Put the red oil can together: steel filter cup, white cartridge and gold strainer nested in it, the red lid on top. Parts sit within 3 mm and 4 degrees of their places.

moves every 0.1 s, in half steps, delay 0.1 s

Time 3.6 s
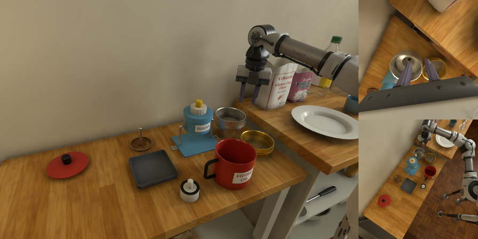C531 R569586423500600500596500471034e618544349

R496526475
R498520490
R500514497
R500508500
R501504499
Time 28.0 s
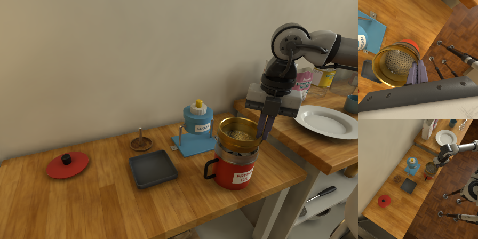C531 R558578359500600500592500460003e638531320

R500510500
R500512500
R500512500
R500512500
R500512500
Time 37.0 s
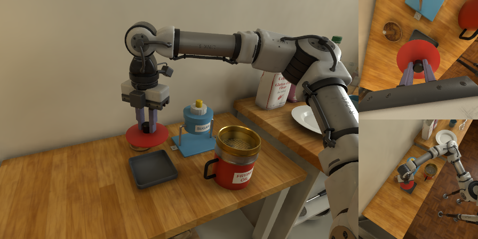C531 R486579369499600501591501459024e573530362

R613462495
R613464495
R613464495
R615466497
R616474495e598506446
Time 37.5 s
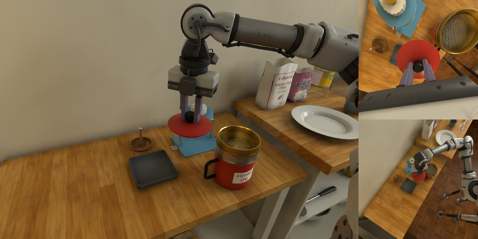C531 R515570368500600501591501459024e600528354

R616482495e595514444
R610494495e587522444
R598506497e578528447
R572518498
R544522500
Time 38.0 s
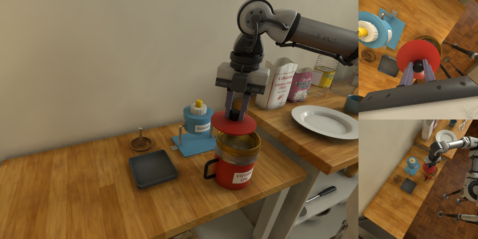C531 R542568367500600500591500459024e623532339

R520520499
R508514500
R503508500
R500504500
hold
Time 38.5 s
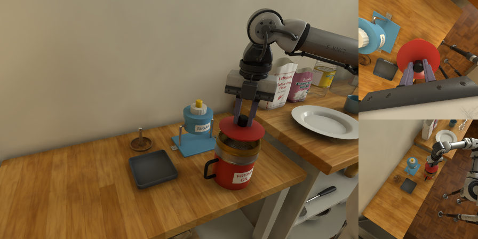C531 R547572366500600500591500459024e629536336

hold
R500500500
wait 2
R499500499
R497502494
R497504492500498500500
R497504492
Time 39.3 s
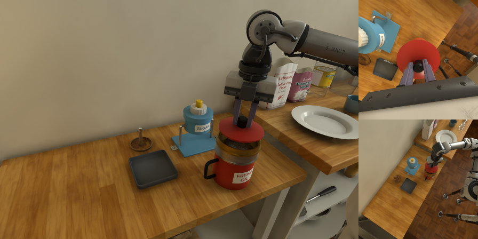C531 R546573366500600500591500459024e628536336

R497506492
R497506494
R498508496
R500510497
R501510499
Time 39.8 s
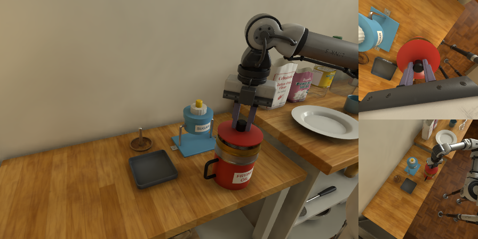C531 R545575364500600500592500460024e629537336

R500510500
R500510500
R500510500
R500508500
hold
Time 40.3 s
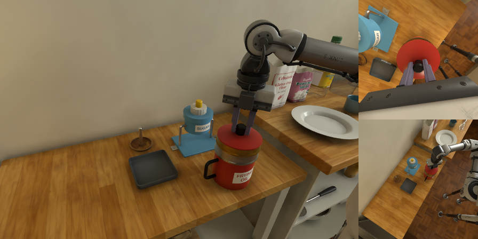C531 R545578364500600500592500460024e629538337

hold
R500502500500500500526
hold
hold
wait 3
R500496500500500500540
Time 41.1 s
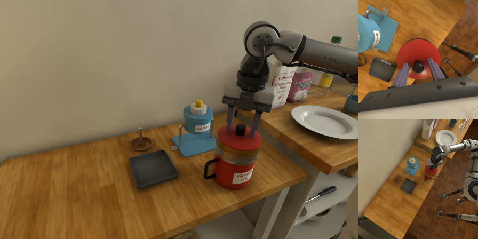C531 R545578364500600500592500460050e629538337

R500484500500500500540
R499468499500500500540
R497446497500500500531
R497428492
R491428481
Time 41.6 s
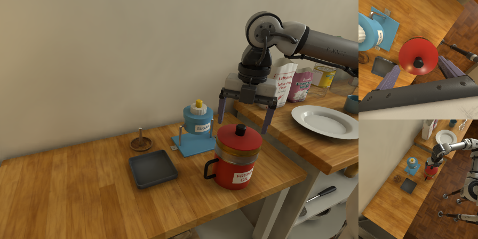C531 R545572364500600500592500460107e628536336

R487438469e486460492
R486458471e488466492
R491474478
R494488486
R495494490
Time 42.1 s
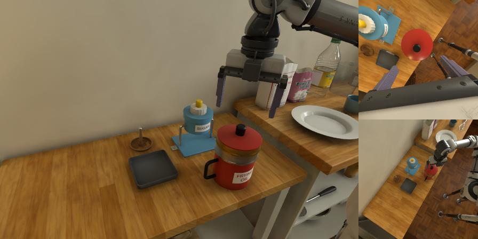C531 R543558358500600500592500460109e625527335

R498496493
R498498496
hold
hold
R500500500
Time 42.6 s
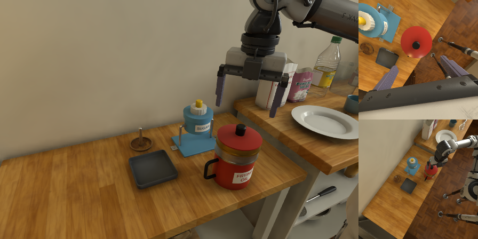C531 R542557356500600500592500460109e625526335

hold
hold
hold
hold
hold
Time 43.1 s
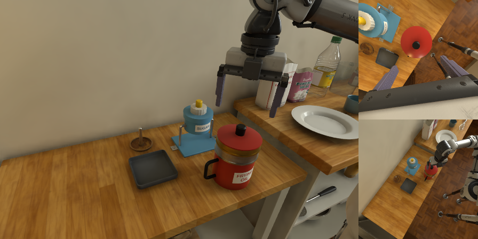C531 R542557356500600500592500460109e625526335

done
